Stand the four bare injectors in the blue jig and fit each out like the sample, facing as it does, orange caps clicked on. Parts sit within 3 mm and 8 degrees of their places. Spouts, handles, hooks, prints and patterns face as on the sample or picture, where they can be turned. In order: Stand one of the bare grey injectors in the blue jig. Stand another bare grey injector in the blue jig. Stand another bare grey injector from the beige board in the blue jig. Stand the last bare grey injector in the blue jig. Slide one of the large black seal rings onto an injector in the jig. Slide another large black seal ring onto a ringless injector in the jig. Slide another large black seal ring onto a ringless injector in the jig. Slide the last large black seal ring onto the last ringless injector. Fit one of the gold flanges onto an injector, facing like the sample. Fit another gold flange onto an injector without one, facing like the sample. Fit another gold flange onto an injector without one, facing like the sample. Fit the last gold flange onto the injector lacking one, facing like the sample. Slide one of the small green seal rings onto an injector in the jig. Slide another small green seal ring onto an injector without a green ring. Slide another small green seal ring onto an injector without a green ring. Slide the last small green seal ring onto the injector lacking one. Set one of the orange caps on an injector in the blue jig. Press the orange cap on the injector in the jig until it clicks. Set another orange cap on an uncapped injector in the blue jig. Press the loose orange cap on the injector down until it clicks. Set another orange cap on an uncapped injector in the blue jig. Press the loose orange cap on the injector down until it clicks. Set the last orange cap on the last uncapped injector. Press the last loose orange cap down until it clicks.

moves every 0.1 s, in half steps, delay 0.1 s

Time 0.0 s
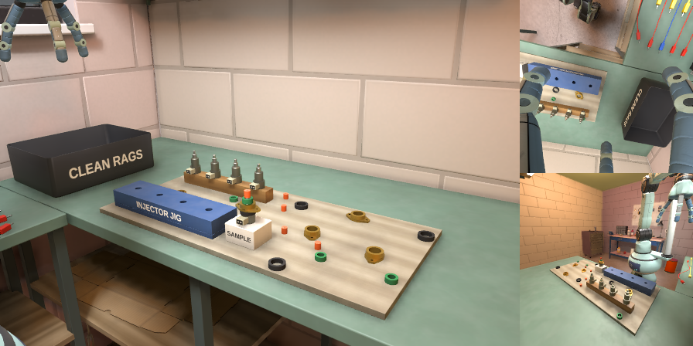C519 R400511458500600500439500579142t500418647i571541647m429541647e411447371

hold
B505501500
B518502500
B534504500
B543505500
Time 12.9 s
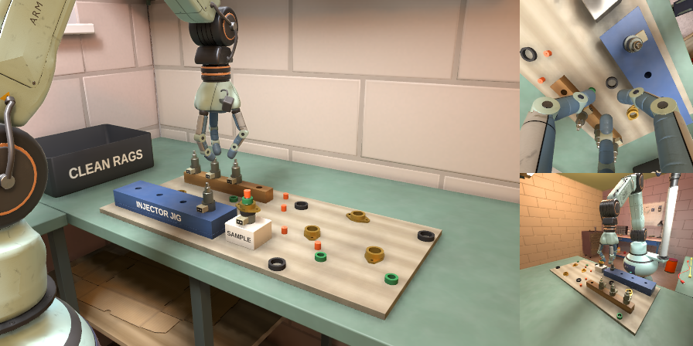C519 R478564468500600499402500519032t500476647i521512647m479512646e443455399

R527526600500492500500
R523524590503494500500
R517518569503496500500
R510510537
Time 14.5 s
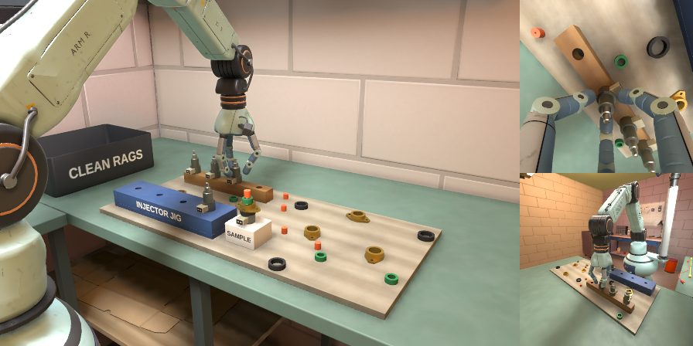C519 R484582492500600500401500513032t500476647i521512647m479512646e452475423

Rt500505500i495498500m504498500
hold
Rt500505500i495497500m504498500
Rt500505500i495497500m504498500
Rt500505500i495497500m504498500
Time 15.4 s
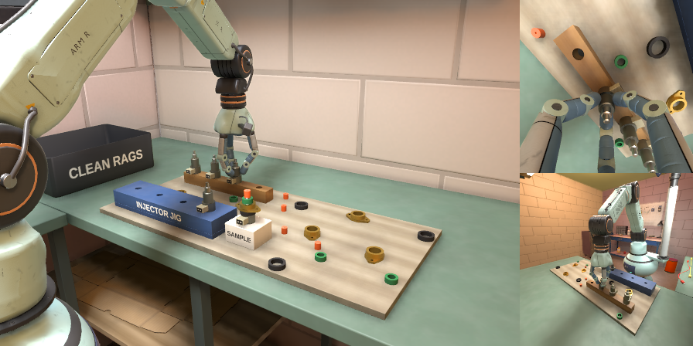C519 R484582492500600500401500513018t500483647i515509648m486508647e452475423

Rt500506498i493496497m504498498
R500496500m504498498
R500476500m504498498
R500454500
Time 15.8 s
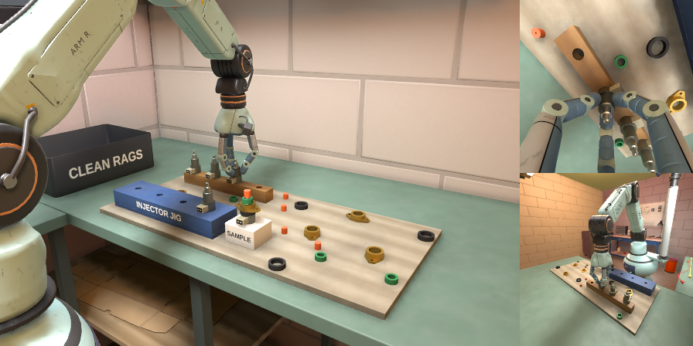C519 R484582492500600500401500513016t500484647i514509647m486508647e452475423

R499430499
R496416496
R485432481t500506497i493495496m506497497
R473458465i492494496
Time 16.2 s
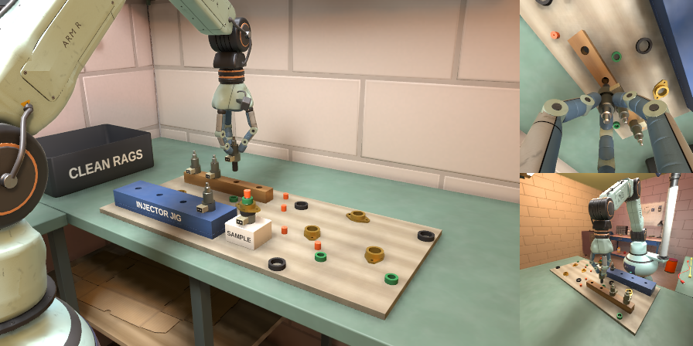C519 R483566491500600500401500513016t500484647i514509647m486508647e450470419

R460486445
R449506430m506496497
R442514423
R441516421500502500500
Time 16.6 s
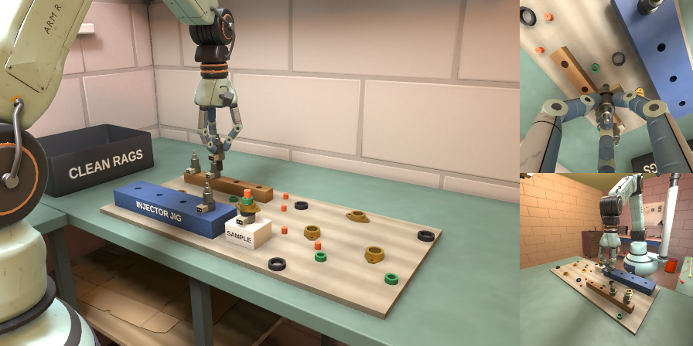C519 R475564480500600500401500513016t500484647i514509647m486508646e445460409

R441516421
R444516427
R452514436
R465510453
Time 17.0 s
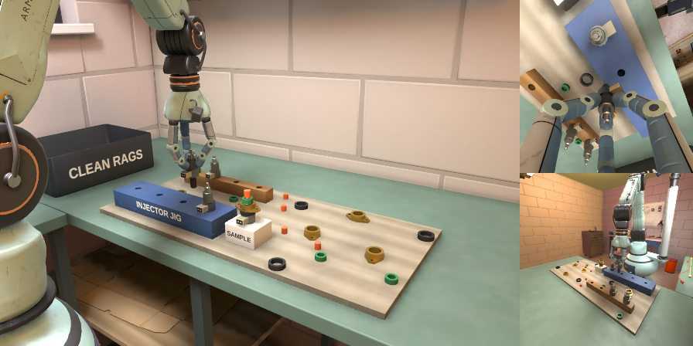C519 R461568461500600501401500514016t500484647i514509647m486508646e438452396

R481506474
hold
hold
hold
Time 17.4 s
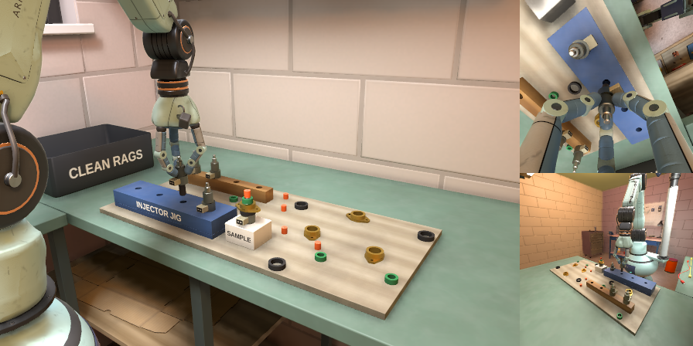C519 R457569456500600501401500514016t500484647i514509647m486508646e436450392

hold
R500504500
R499508499
R499510499
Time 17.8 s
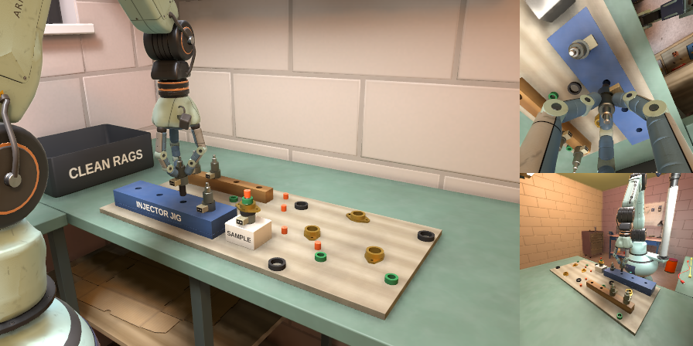C519 R457569456500600500401500514016t500484647i514509647m486508646e436450392

R500510500
R500512500
R500512500i493493496m507497497
R500510500
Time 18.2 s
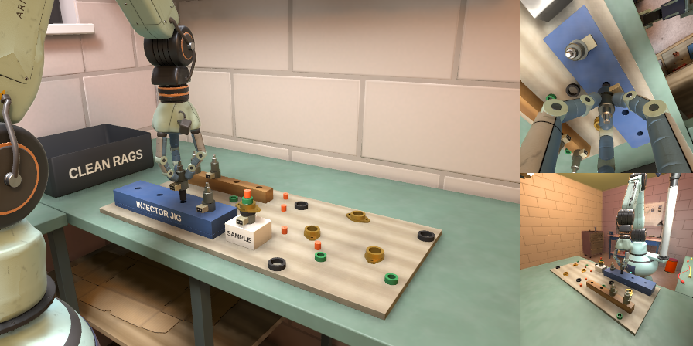C519 R457572456500600500401500514016t500484647i514509647m486508646e437451394

R500510500
R500510500
R500510500
R499512499
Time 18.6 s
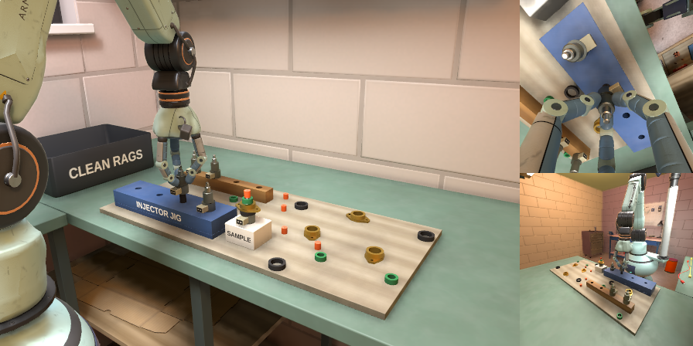C519 R457575456500600500401500514016t500484647i514508647m487508646e437452395

R500512500
R500510500
R500510500
R500510500
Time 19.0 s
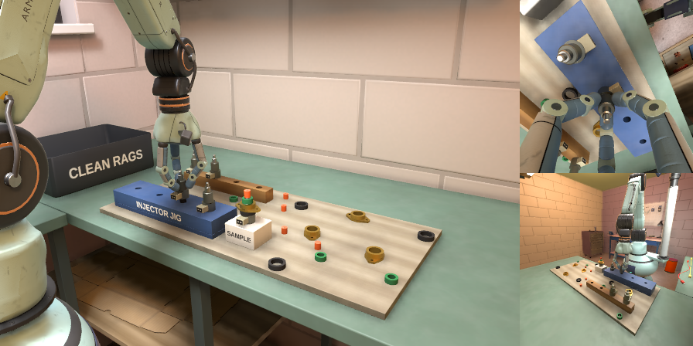C519 R457577456500600500401500514016t500484647i514508647m487508646e438453397

R500510500
R500510500
R500510500
R500512500
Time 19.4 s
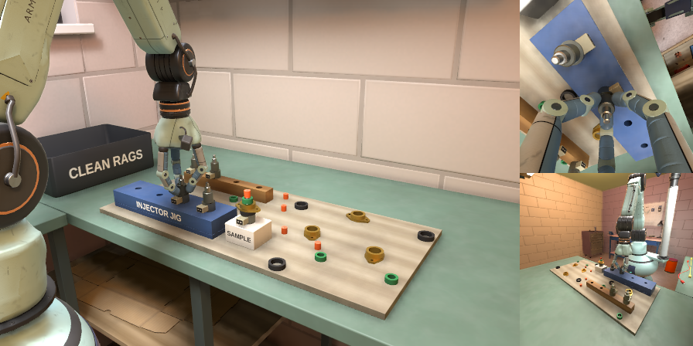C519 R457580456500600500401500514016t500484647i514508647m487508646e439453398

R500500500
hold
hold
Ri492495496m506496497
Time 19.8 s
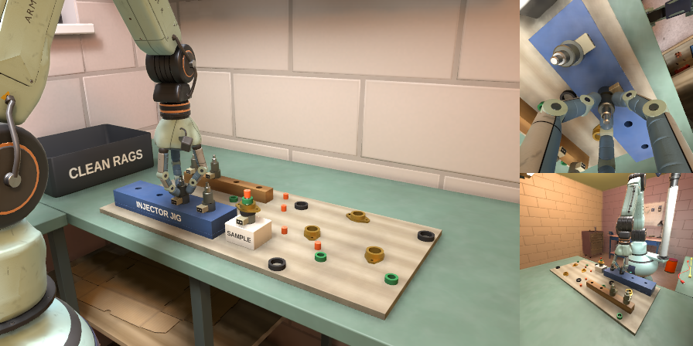C519 R457580456500600500401500514016t500484647i514508647m487508646e439454399

hold
hold
Rm505496497
Rt500503499i496498499m503498499
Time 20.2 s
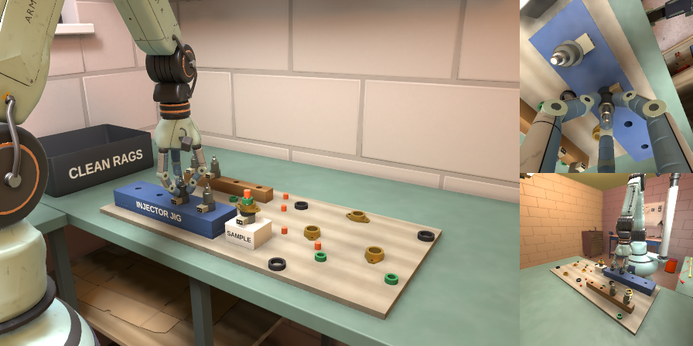C519 R457580456500600500401500514016t500484647i514508647m486508646e439454399

Rt500499500i501500500m500501500
Rt500498500i502501500m498501500
Rt500496500i504502500m496502500
Rt500492500i507504500m493504500
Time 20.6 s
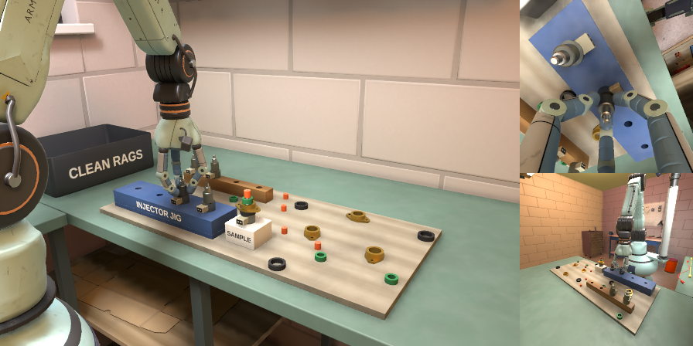C519 R457580456500600500401500514019t500482647i515509647m485509647e439453399

Rt500494500m495503500
Ri504502499
Ri501500499
R500484503
